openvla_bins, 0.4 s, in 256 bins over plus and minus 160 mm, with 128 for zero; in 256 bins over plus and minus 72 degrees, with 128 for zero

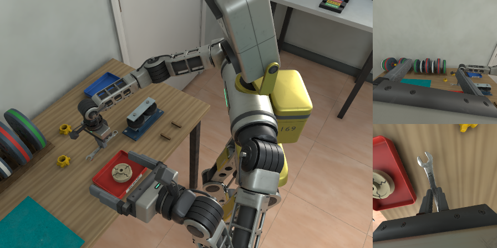R -340 80 1251, 1 63 77, -82 -44 37, 12. L -148 103 652, -87 -34 37, 50 -49 71, 110. Base. Camera 1069, 0 -63 -77

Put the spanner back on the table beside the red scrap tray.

122 150 140 129 129 130 1 128 128 128 128 128 128 255 128 128 128
